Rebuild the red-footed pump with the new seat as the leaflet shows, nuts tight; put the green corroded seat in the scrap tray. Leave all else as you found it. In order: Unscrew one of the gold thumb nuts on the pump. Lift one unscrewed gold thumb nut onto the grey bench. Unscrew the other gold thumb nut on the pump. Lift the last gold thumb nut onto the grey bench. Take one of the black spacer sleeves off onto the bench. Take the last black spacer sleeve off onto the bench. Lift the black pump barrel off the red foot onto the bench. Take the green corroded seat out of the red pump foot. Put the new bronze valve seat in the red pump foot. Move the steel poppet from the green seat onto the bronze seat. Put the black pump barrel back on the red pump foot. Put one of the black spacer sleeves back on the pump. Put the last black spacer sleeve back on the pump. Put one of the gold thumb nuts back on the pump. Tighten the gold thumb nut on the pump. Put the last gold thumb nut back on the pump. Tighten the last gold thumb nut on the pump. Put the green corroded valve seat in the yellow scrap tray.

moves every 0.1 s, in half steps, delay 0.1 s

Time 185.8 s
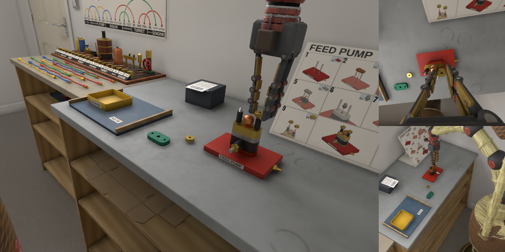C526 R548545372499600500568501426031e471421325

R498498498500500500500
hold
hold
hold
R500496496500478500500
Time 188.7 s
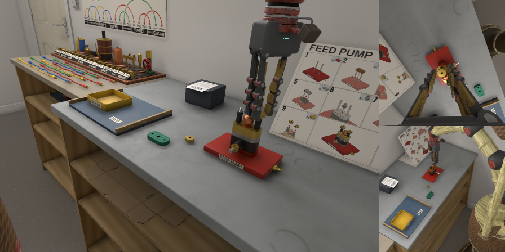C526 R548545372499600500413500451032e471421325

R500496498500386500500
R498498496500386500500
R498498496500390500480
R498496496500410500500
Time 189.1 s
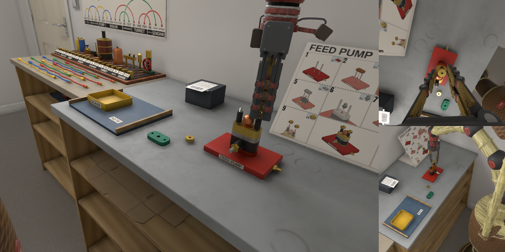C526 R548545372499600500477500403032e471421325

R500496498500438500500
R500496498500488500500
R500496498500534500500
R500496496502576500500
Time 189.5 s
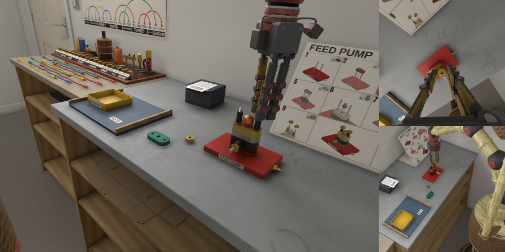C526 R548545372499600500520500402029e471421325

R500498496502602500500
R498498496500612500500
R498496496500614500500
R498496496500614500500
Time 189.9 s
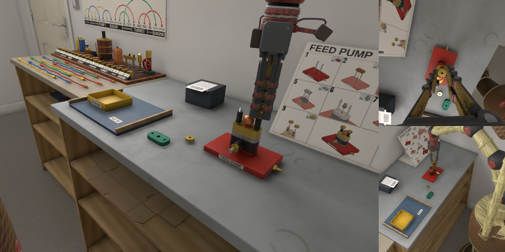C526 R548545372499600500456500410023e471421325

R498496496500614500500
R498496496500614500500
R498496496500614500500
R498496496500614500500
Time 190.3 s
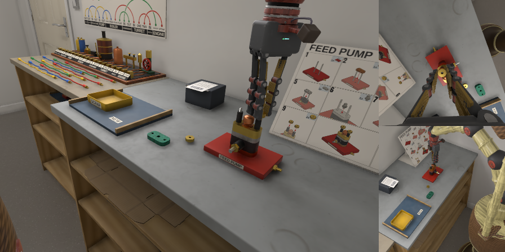C526 R548545372500600500404500472022e470421325

R498496496500614500500
R498496498500614500500
R498496498502614500500
R498496498502614500500
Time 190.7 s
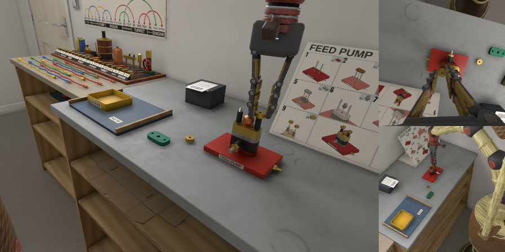C526 R548545372499600500415499552022e471421325

R498496498500614500500
R498496498500614500500
R500496498500614500500
R500496498500614500500
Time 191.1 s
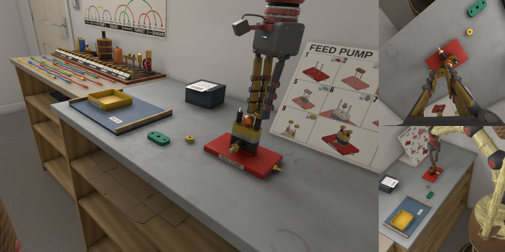C526 R548546372499600500481500598022e471421325

R500496498500614500500
R500496498500614498500
R500496498500614498500
R500496498500614500500
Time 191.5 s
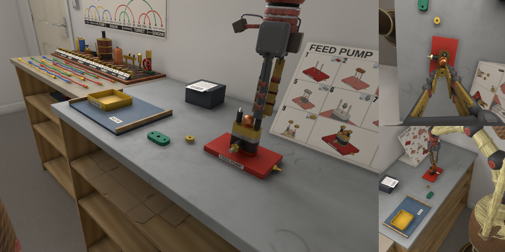C526 R547546372499600500560501580022e471421325

R500496498502614500500
R500496498502614498500
R500496496500614498500
R500496496500614498500
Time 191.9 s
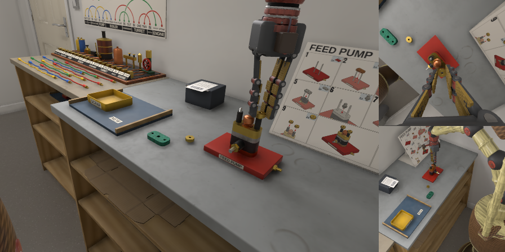C526 R547546372499600500600501509022e471421325

R500496496500612498510
R500496496500592500500
R500496496500564498500
R500496496500534498500
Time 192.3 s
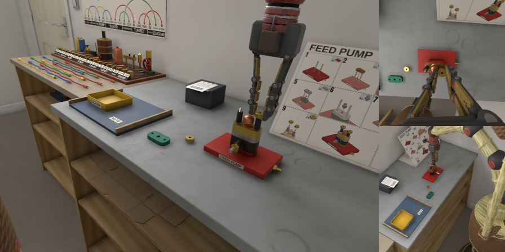C526 R547546372499600500578501437022e471421325

hold
Re515502510
hold
hold
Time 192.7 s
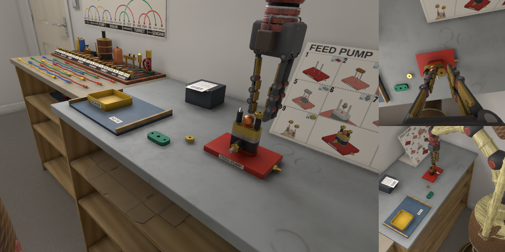C526 R548545372499600500567501426032e471420325

hold
hold
R498496496500478500500
R500498496500452500500
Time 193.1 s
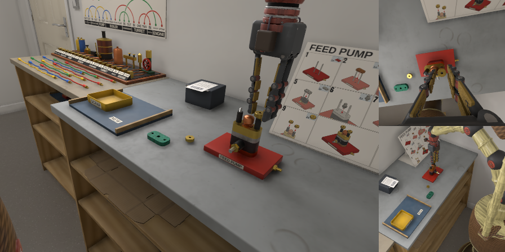C526 R548546372499600500567500426032e471420325

R500498496500426500500
R500498498500406500500
R498496498500396500500
R498496496500394500500
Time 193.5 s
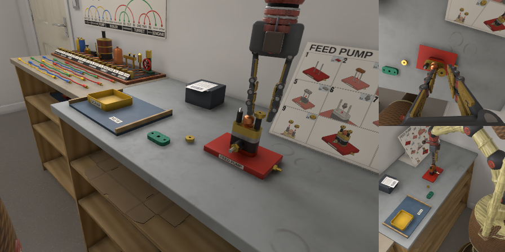C526 R548546372500600500595500467032e471420325

R500496496500394500500
R500496496500394502500
R500496498500394502500
R500496498500394500500
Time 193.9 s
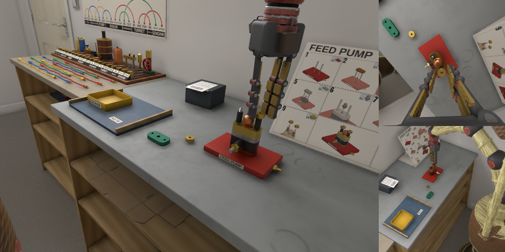C526 R548546372499600500590501543032e471420325

R500496498500394500500
R498496496500394500500
R498496496500394500500
R500496496500394500500
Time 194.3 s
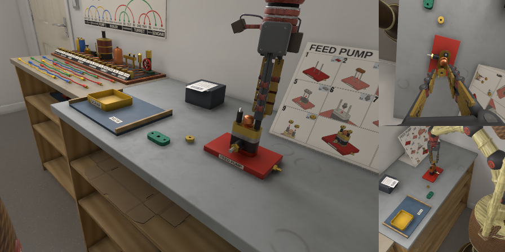C526 R548546372499600500534500594032e471420325

R500498498500394500500
R500498498500396500500
R498496498500396500500
R498496496500394500500
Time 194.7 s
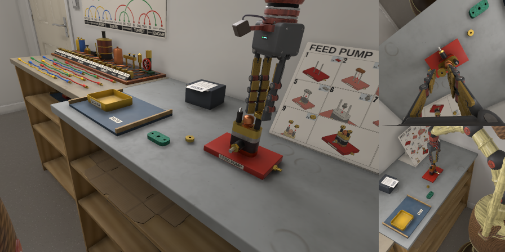C526 R548546372499600500459500591032e471421325

R498496496500394500500
R500498496500394500500
R500496496500394500500
R500498496500394500500
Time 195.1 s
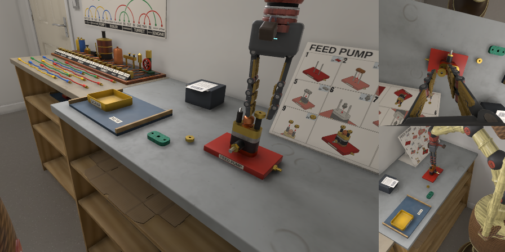C526 R547546372500600500407500537032e471420325

R500496498500394500500
R498496498500394500500
R498496498500394500500
R498498496500394500500
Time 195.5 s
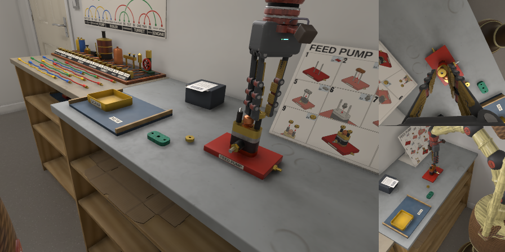C526 R548546372499600500408500461032e471420325

R500498496500394500500
R500496498500398500480
R500496498500416500500
R498496498500442500500
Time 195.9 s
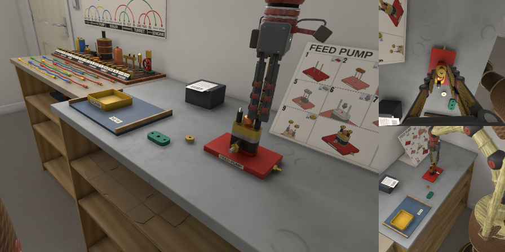C526 R548546372499600500461500408032e471421325

R498496496500488500500
R500496496500534500500
R500496496500572500500
R500496496500594500500
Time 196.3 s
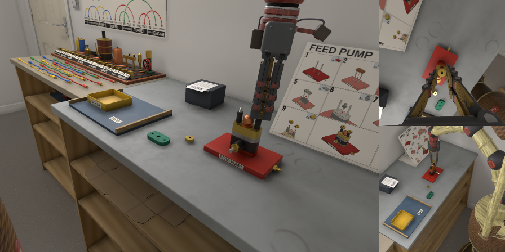C526 R548546372499600500473500404024e471421325

R498496496500604500500
R498496496500606500500
R498496496500606500500
R498496496500606500500
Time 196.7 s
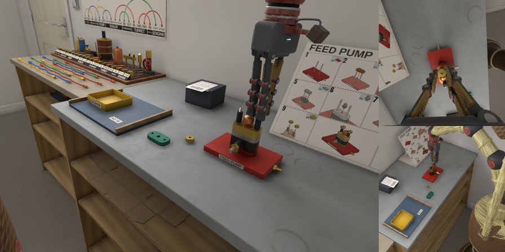C526 R548546372499600500416499445023e471421325

R498496498500606500500
R498496498500606500500
R498496498500606500500
R498496498500606498500
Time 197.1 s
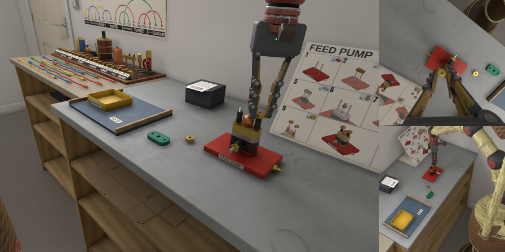C526 R548546372499600500402499520022e471421325

R498496498500604498500
R500496498500604500500
R500496498502606500500
R500496498502606500500
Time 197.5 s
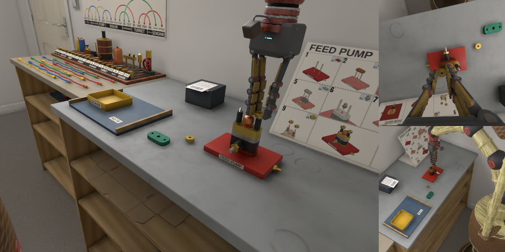C526 R547546372499600500443500582022e471421325

R500496498500606500500
R500496498500606500500
R500496498500606498500
R500496496500608498500
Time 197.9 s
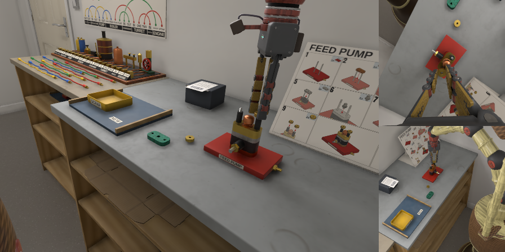C526 R547546372499600500516500599022e471421325

R500496496502608498500
R500496496502608500500
R500496496500608500500
R500496496500610500500
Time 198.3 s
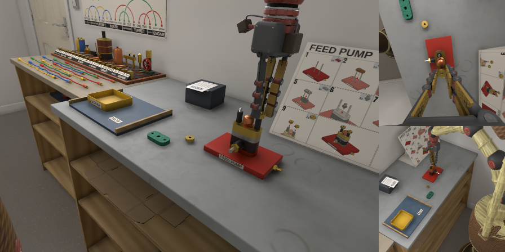C526 R547546372499600500580500560023e471421325

R501496494500610500500
R500496496500606498500
R500496496500598498500
R499496494500588500500
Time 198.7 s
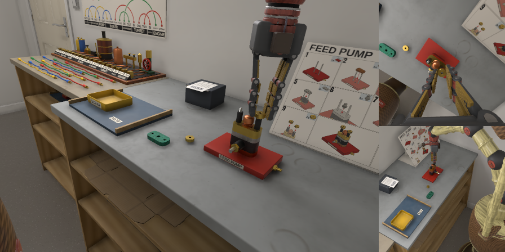C526 R548546372499600500599501487023e471421325

R498496496500576500500
R500496498500560500500
R500496496500546500500
R500496496500534500500
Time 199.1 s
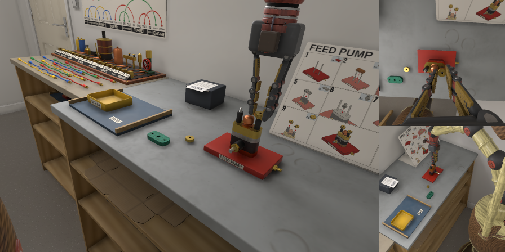C526 R547546372499600500578501438023e471421325

R500496496500518500500
hold
R498496496500502500500
hold
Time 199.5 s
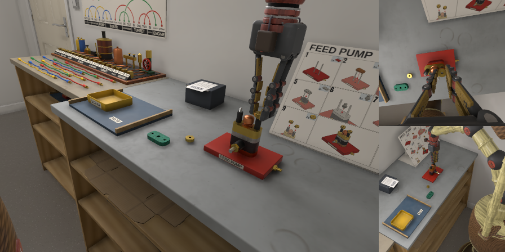C526 R548546372499600500568501427022e471421325

hold
R498496496500500500511
hold
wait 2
Re515506510
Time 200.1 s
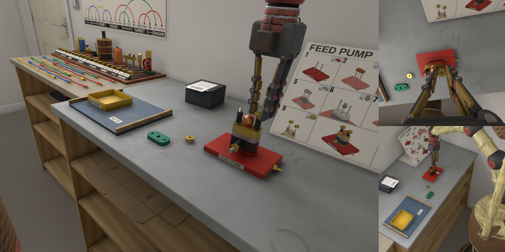C526 R547546372499600500568501426028e471421325

R500498498
hold
hold
hold
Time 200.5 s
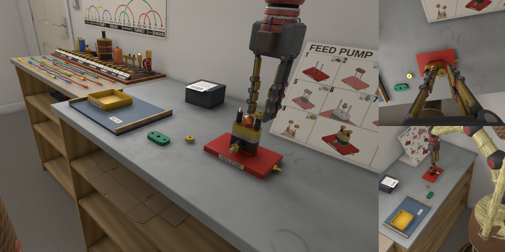C526 R548546372499600500568501426033e471420325

R498482496
R498468496500496500500
R488460501500474500500
R473464509500448500500
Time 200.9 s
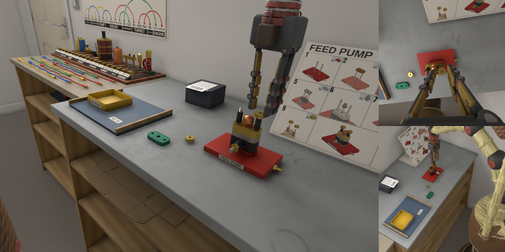C526 R547542372499600500570501429033e470419325

R460476517500418500500
R452490520500398500500
R446504523500390500500
R448506522500388500500
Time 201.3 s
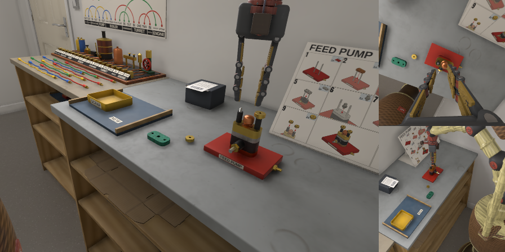C526 R539539376500600500599500483033e464415325

R448510522500386502500
R450512520500386502500
R448516520500388502500
R448518522500388500500
